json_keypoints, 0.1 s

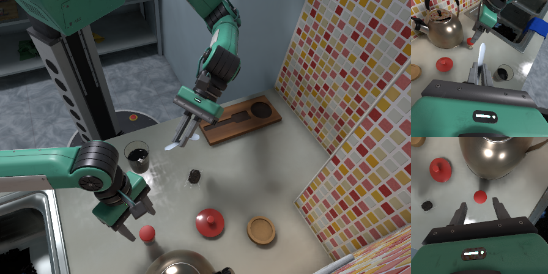R 598 -372 103, 34 2 -94, 3 -100 -1, 62. L 566 -179 188, 0 -80 -60, -100 0 1, 10. Base. Camera 809 -491 755, -28 51 -81, 83 56 7
{"right": {"points": [557.3, -373.8, 216.4, 596.4, -331.0, 103.7, 599.1, -412.7, 103.2]}, "left": {"points": [566.5, -83.6, 260.5, 551.3, -179.3, 188.2, 581.1, -179.2, 188.0]}, "base": [0.0, 0.0, 0.000]}

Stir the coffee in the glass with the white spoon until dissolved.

{"right": {"points": [557.2, -373.8, 216.3, 596.3, -331.1, 103.6, 599.1, -412.8, 103.2]}, "left": {"points": [566.6, -83.6, 260.5, 552.6, -179.4, 188.2, 579.9, -179.3, 188.0]}}
